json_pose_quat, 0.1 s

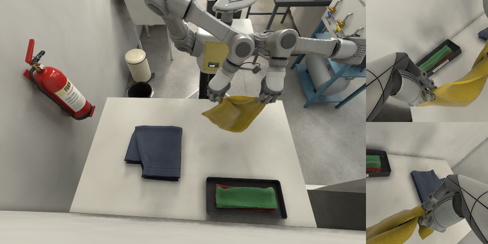R 523 -55 300, -7 8 -99, 66 -75 -11, 0, tips 16 38 135, 26 53 135, 6 54 136, -11 52 132. L 525 127 305, 0 0 -100, -100 6 0, 0, tips 17 -43 135, 29 -51 135, 9 -52 136, -11 -52 132. Base. Camera 984 -165 919, -48 -6 -87, -5 100 -4
{"right": {"position": [0.523, -0.055, 0.300], "rotation": [0.050, -0.934, -0.353, 0.019], "gripper": 0.000, "thumb": [0.016, 0.038, 0.135], "index": [0.026, 0.053, 0.135], "middle": [0.006, 0.054, 0.136], "ring": [-0.011, 0.052, 0.132]}, "left": {"position": [0.525, 0.127, 0.305], "rotation": [0.001, 0.685, -0.729, 0.002], "gripper": 0.000, "thumb": [0.017, -0.043, 0.135], "index": [0.029, -0.051, 0.135], "middle": [0.009, -0.052, 0.136], "ring": [-0.011, -0.052, 0.132]}, "base": [0.000, 0.000, 0.000]}

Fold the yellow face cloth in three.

{"right": {"rotation": [0.050, -0.934, -0.354, 0.019], "thumb": [0.020, 0.072, 0.120], "index": [0.020, 0.034, 0.126], "middle": [0.005, 0.043, 0.130]}, "left": {"thumb": [0.021, -0.075, 0.120], "index": [0.021, -0.039, 0.128], "middle": [0.006, -0.042, 0.131]}}
